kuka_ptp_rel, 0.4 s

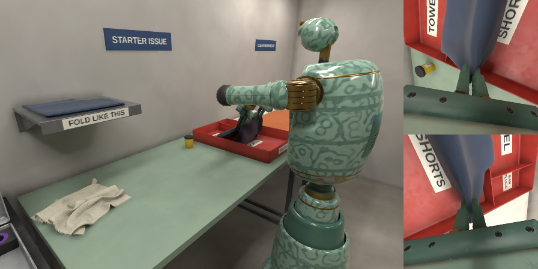R joints 62 62 -61 122 85 -99 -2, 485 -284 162, 42 0 -91, 91 -2 42, 8. L joints 91 3 -96 95 91 -103 36, 481 -59 161, 42 -2 -91, -91 1 -42, 7. Torso joints 335. Base. Camera -217 1080 554, 62 -71 -32, -76 -65 -1

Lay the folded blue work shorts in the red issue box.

R: PTP_REL {A1 -4.28, A2 3.44, A3 -1.15, A4 5.58, A5 -4.11, A6 2.69, A7 2.55}
R: GRIP(4.6)
L: PTP_REL {A1 -1.31, A2 -0.15, A3 -2.84, A4 5.23, A5 -1.19, A6 -0.66, A7 6.10}
L: GRIP(6.1)
